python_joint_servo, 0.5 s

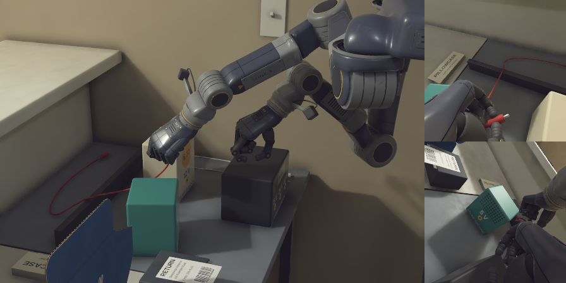R joints -26 9 -17 122 -5 -90 -3, 361 26 170, 13 -6 -99, 73 68 5, 10, tips 18 29 107, 18 65 108, 6 44 74, -10 40 66, -22 39 60. L joints -62 95 116 96 -66 -34 9, 557 75 171, 22 -46 -86, -67 -71 21, 1, tips 18 -35 106, 19 -56 108, 7 -45 63, -11 -43 55, -22 -42 51. Torso joints 622. Base. Camera -93 1381 831, 35 -85 -39, -93 -38 0
right.servo_j([-0.460, 0.153, -0.299, 2.125, -0.081, -1.568, -0.048])
right.gripper.move(0.010)
right.move_thumb(0.018, 0.029, 0.107)
right.move_index(0.018, 0.065, 0.108)
right.move_middle(0.006, 0.044, 0.074)
right.move_ring(-0.010, 0.040, 0.066)
right.move_little(-0.022, 0.039, 0.060)
left.servo_j([-1.077, 1.666, 2.022, 1.669, -1.152, -0.594, 0.150])
left.gripper.move(0.001)
left.move_thumb(0.018, -0.035, 0.106)
left.move_index(0.019, -0.056, 0.108)
left.move_middle(0.007, -0.045, 0.063)
left.move_ring(-0.011, -0.043, 0.055)
left.move_little(-0.022, -0.042, 0.051)
torso.move(0.622)
base.move(0.000, 0.000, 0.000)

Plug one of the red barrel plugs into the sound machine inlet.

right.servo_j([-0.459, 0.144, -0.298, 2.120, -0.083, -1.556, -0.049])
right.gripper.move(0.011)
right.move_thumb(0.017, 0.029, 0.107)
right.move_index(0.017, 0.065, 0.108)
right.move_little(-0.021, 0.039, 0.060)
left.servo_j([-1.208, 1.637, 2.010, 1.877, -1.120, -0.689, 0.474])
left.gripper.move(0.000)
left.move_thumb(0.018, -0.041, 0.103)
left.move_index(0.020, -0.049, 0.103)
left.move_ring(-0.011, -0.044, 0.055)
torso.move(0.625)
